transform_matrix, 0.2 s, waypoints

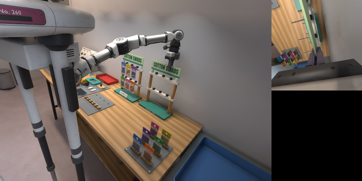R 761 -388 1142, -1 0 -100, 95 -32 0, 4. Base. Camera -168 -572 1404, 81 37 -45, 46 -88 10
matrix: 0.315 0.949 -0.005 0.761 0.949 -0.315 -0.003 -0.388 -0.004 -0.004 -1.000 1.142; gripper: 0.004
base: 0.000 0.000 0.000

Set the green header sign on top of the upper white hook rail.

matrix: 0.317 0.948 -0.005 0.762 0.948 -0.317 -0.003 -0.389 -0.004 -0.004 -1.000 1.141; gripper: 0.021
